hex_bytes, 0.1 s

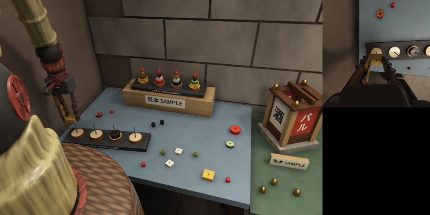R -393 559 755, -1 100 1, 99 1 -17, 35. Base. Camera 685, -3 58 81, 100 5 0

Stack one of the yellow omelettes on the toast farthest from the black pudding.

80180282F7FF7FD7F3C66800800800
